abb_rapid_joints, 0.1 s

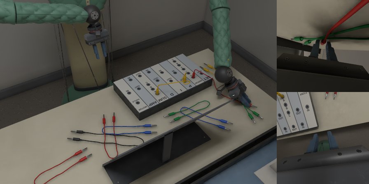R joints 97 23 -108 129 -114 74 -89, 565 75 1033, 30 10 -95, 33 -94 0, 29. L joints 79 63 -117 75 32 -50 -73, 845 788 819, 44 60 -67, -80 60 0, 20. Torso joints 776. Camera 1775 8 1938, -70 15 -70, 21 98 0
T_ROB_R: MoveAbsJ [96.6,23.4,-107.7,128.5,-114.3,74.0,-89.3], vmax, fine, tool0;
T_ROB_R: g_MoveTo 28.7;
T_ROB_L: MoveAbsJ [79.5,62.8,-116.5,75.3,32.2,-49.9,-73.2], vmax, fine, tool0;
T_ROB_L: g_MoveTo 20.5;
Set_torso [775.7];

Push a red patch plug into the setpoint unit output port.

T_ROB_R: MoveAbsJ [96.6,23.5,-107.7,128.5,-114.3,73.9,-89.4], vmax, fine, tool0;
T_ROB_L: MoveAbsJ [79.5,62.8,-116.5,75.2,32.2,-49.9,-73.3], vmax, fine, tool0;
